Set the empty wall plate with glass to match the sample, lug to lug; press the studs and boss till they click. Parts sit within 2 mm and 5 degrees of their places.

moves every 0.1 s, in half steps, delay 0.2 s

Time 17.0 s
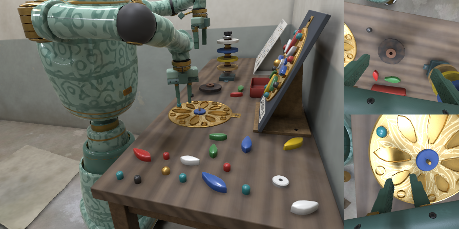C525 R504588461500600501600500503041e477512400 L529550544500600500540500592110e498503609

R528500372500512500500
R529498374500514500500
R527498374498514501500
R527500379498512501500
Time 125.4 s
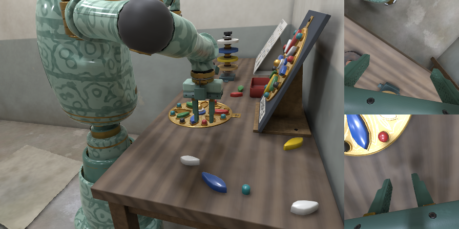C525 R518588419500600500595500468036e488511359 L501550575500600500495500600110e444503620

R525500384
R525500384
R525500384
R524500387
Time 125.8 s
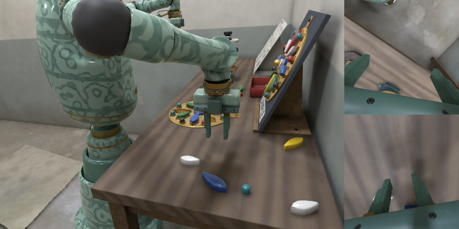C525 R524588393500600501595500468036e473509350 L501550575500600500495500600110e444503620

R522500392
R520502402
R517508419
R515516438
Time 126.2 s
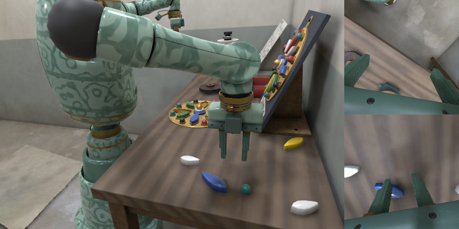C525 R530588369500600501595500468036e465509347 L501550575500600500495500600110e444503620

R511520462
R504518480e512498503
R501510493
hold
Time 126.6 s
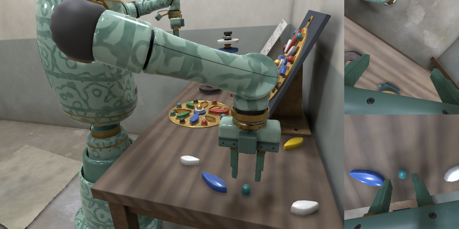C525 R533592357500600501595500468036e466510347 L501550575500600500495500600110e444503620

hold
R499512503
R499524503
R499526503
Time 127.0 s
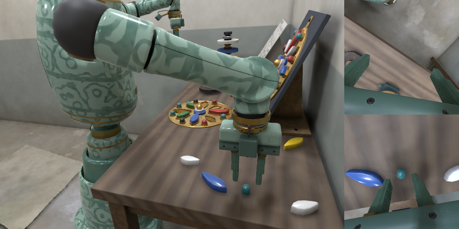C525 R533592356500600500595500468036e467509348 L501550575500600500495500600110e444503620

R498522501
R498516501
R500510500500500500472
hold
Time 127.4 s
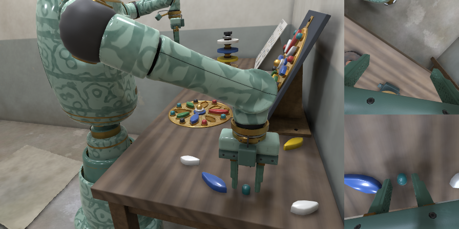C525 R533598357500600500595500468036e468510348 L501550575500600500495500600110e444503620

hold
hold
R500496500
R499478503
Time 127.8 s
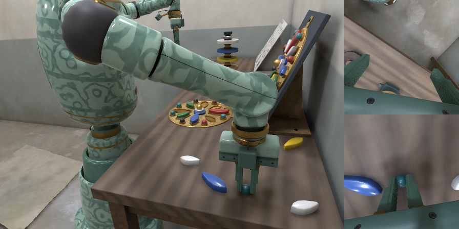C525 R533599357500600500595500468017e469511349 L501550575500600500495500600110e444503620

R500456509
R504446536
R507448567
R512464596
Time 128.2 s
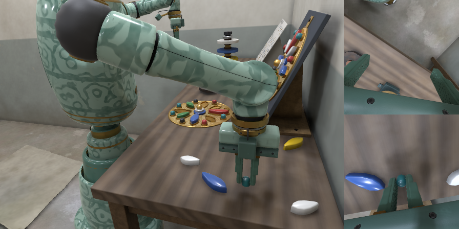C525 R533593358500600500595500467017e467510348 L501549575500600500495500600110e444503620

R515484617
R514496624
R512498625
R515498626e570500540
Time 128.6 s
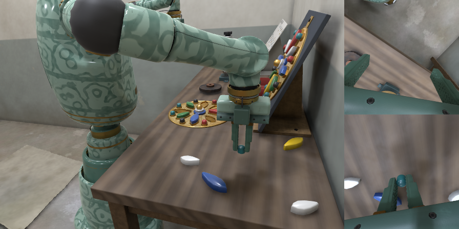C525 R535586381500600500595500468017e472508350 L501550575500600501495500600110e444503620

R514500624e573498547
R512500625
R515498626
R514498624
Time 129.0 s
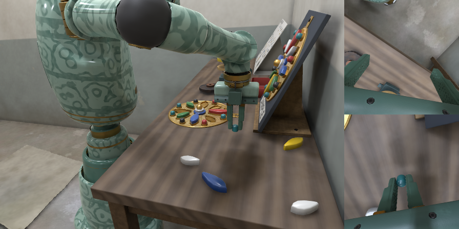C525 R538587408500600499595500467017e487508359 L501550575500600500495500600110e444503620

R514500624
R514500624
R513500622
R514500617
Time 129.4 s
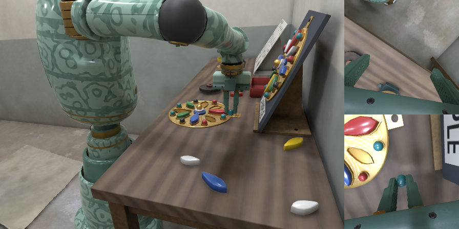C525 R541587436499600500595501468017e503510375 L501550575500600501495499600110e444503620

R514504609
R511514590
R508524569
R505528539
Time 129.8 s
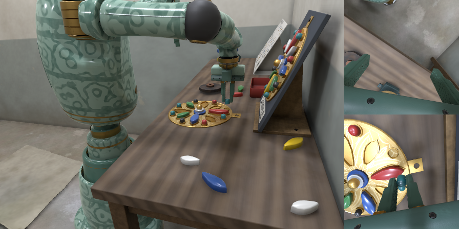C525 R543588462499600500595501468017e514513396 L501550575500600501495499600110e444503620

R501528517
R502516504
R500506500
hold
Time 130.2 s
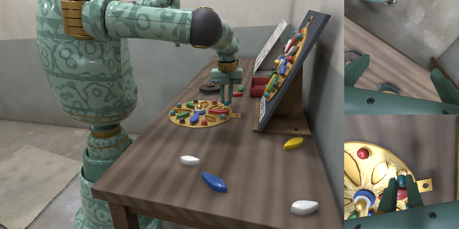C525 R544593470499600500595501467017e516518406 L501550575500600500495500600110e444503620

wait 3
R500500500
R499504498
R499510498
R499510498
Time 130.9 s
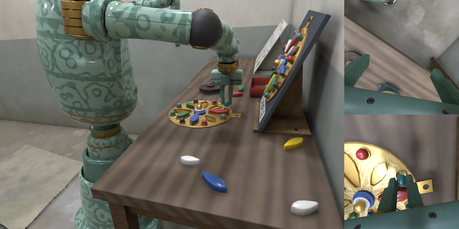C525 R544594470500600500595500468017e516518406 L501550575500600500495500600110e444503620

R500506500
R500506500
R498508501
R500508500
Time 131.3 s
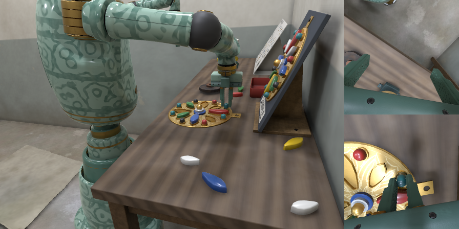C525 R544596469499600500595501468017e516519406 L501550575500600500495500600110e444503620

R500506500
R499508498
R499510498
R499512498
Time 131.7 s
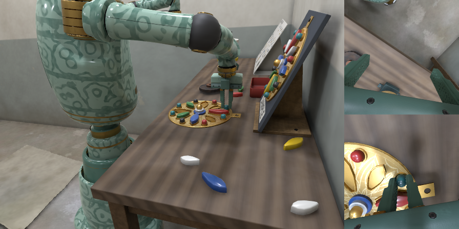C525 R544598470499600500595501468017e516520407 L501550575500600500495500600110e444503620

R499516498
R499518498
hold
R497512499
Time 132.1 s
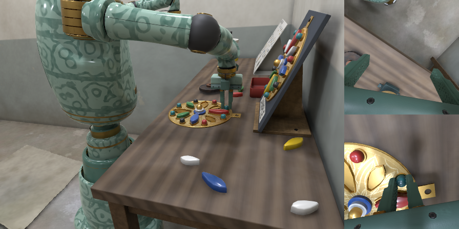C525 R544598469500600500595500467017e516521407 L500549575500600500495500600110e444503620

R497508499
R497504499
R497500499
R497498499
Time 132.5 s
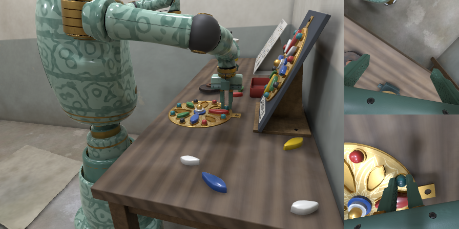C525 R544598469500600500595500468017e516521407 L501550575500600500495500600110e444503620

R497496499
hold
hold
R497498499500500500500
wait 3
R497498499500500500510
R497498499500500500509
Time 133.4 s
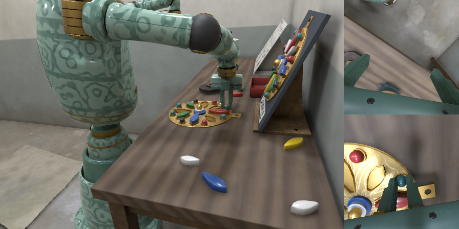C525 R544598469500600500595500468017e516521406 L501550575500600500495500600110e444503620

R500496500
R499478498498502501500
R498458492498506501500
R491454467500524500500
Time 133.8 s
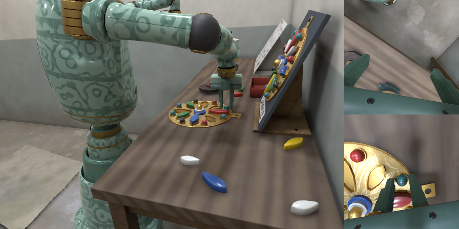C525 R544598469500600500595500467026e516521406 L501550575500600500495500600110e444503620

R483458437500542500500
R475474410500554500500
R471488392501562502520
R467498383501566502500
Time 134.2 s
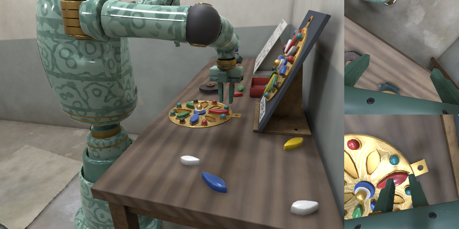C525 R542588460500600500585500447026e515515398 L501550575500600500495500600110e444503620

R466500381498566501500
R467500383498566501500
R467500383500566500500
R469500382500566500500
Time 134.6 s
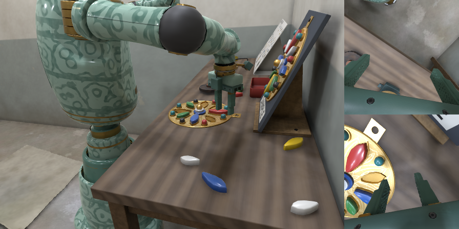C525 R536587434500600500549500413046e503515375 L501550575500600500495500600110e444503620

R468500380499566503500
R467500383499564503500
R468502385498564501500
R469500384498566501500
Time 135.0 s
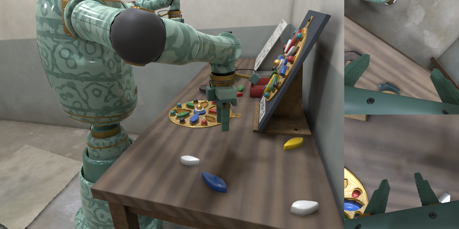C525 R529587408500600501500501400046e484515357 L501550575500600500495500600110e444503620

R468500385498566501500
R470500390499560498500
R472504398500556500500
R477508414498550501500
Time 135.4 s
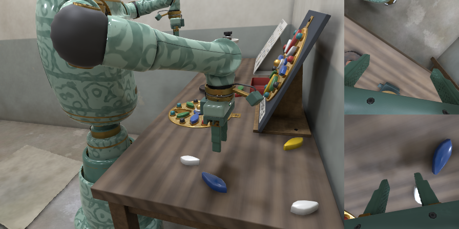C525 R523588382500600500452500412046e465512347 L501550575500600500495500600110e444503620

R481512432498540501500
R488518455500526500500
R492522475500516500500
R497514488497508499500
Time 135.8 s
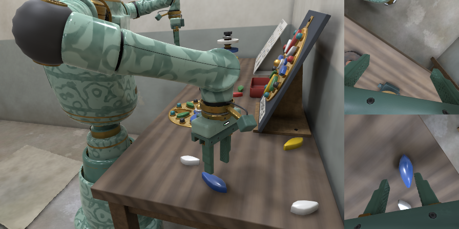C525 R518590365500600500425500434046e454509344 L501550575500600500495500600110e444503620

hold
R500498500500500500500
hold
hold
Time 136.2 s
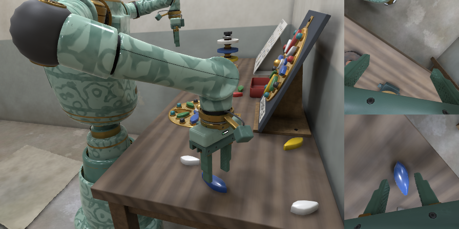C525 R518592362500600500421500438046e453509344 L501550575500600500495500600110e444503620

R499512503
R500524504
R499526503
R500522500
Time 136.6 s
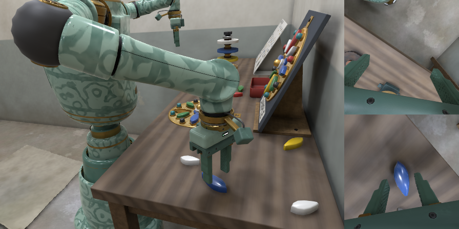C525 R518594363500600500421500438046e454510344 L501550575500600500495500600110e444503620

R498518501
R498512501500498500476
R500504500
hold
